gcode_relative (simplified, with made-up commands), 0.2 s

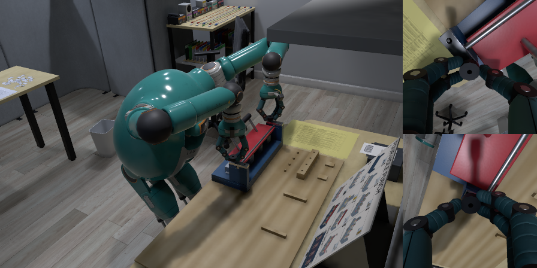R 383 -125 145, 0 -1 -100, 87 50 -1, 18, tips 0 -18 145, 12 17 146, -12 17 146. L 381 193 143, 0 0 -100, -63 -78 0, 19, tips 0 19 145, 12 -17 146, -12 -16 145. Base. Camera 886 -1003 852, -50 70 -52, 84 54 -7

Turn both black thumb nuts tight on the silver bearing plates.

T1 G91 G1 X0.1 Y-0.3 Z-0.1 A0.3 B-0.3 C-23.6 S3.2
T2 G91 G1 X-0.1 Y-0.2 Z0.0 A0.0 B0.1 C-23.8 S4.0
